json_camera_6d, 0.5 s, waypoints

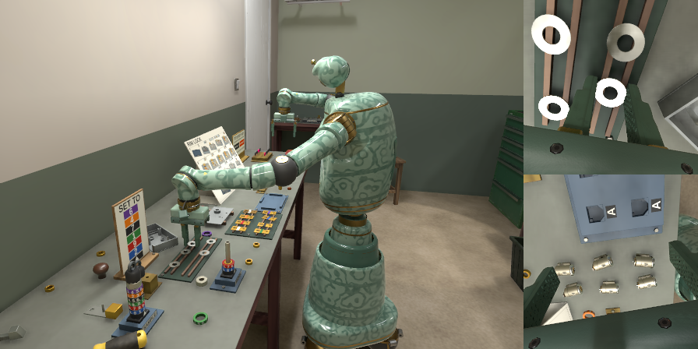R 124 -227 1918, -1 95 30, 99 5 -13, 110. L -224 218 1089, 0 95 31, -97 -7 21, 28. Base. Camera 558, 0 -95 -30
{"right": {"position": [0.124, -0.227, 1.918], "rotation": [0.144, -0.296, 0.944, 0.990, 0.053, -0.134], "gripper": 0.110}, "left": {"position": [-0.224, 0.218, 1.089], "rotation": [-0.223, 0.301, -0.927, -0.975, -0.067, 0.213], "gripper": 0.028}, "base": [0.000, 0.000, 0.000]}

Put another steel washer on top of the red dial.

{"right": {"position": [0.125, -0.227, 1.918], "rotation": [0.144, -0.296, 0.944, 0.990, 0.053, -0.134], "gripper": 0.110}, "left": {"position": [-0.206, 0.137, 1.040], "rotation": [-0.222, 0.301, -0.928, -0.975, -0.065, 0.212], "gripper": 0.024}, "base": [0.000, 0.000, 0.000]}
